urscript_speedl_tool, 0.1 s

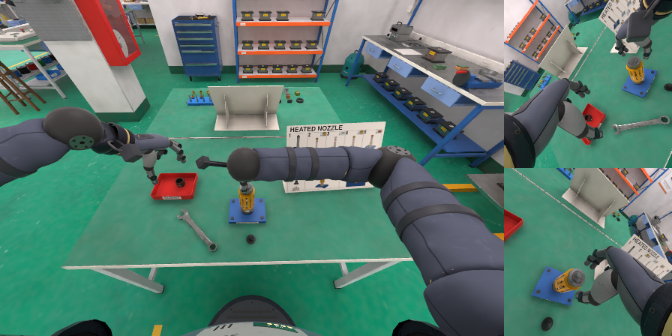R -18 463 359, 0 100 1, 12 -1 99, 57, tips 15 11 125, 24 83 125, 6 83 125, -10 40 66, -21 40 59. L -239 376 337, 0 100 0, -49 0 -87, 80, tips 15 1 125, 24 -94 126, 6 -94 125, -10 -41 67, -21 -39 60. Base. Head 0 48. Camera 685, 0 74 67, 100 0 0

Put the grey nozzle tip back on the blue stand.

speedl(in_tool([-0.010, -0.047, 0.001, 0.00, 0.00, -0.71]), a=5) # right
rq_move(104) # right
set_thumb([0.000, 0.000, 0.000]) # right
set_index([0.000, 0.000, 0.000]) # right
set_middle([0.000, 0.000, 0.000]) # right
set_ring([0.000, 0.000, 0.000]) # right
set_little([0.000, 0.000, 0.000]) # right
speedl(in_tool([0.000, 0.000, 0.000, 0.00, 0.00, 0.00]), a=5) # left
rq_move(41) # left
set_thumb([0.000, 0.000, 0.000]) # left
set_index([0.000, 0.000, 0.000]) # left
set_middle([0.000, 0.000, 0.000]) # left
set_ring([0.000, 0.000, 0.000]) # left
set_little([0.000, 0.000, 0.000]) # left
set_base([0.000, 0.000, 0.00])
set_head([0.00, 0.00])
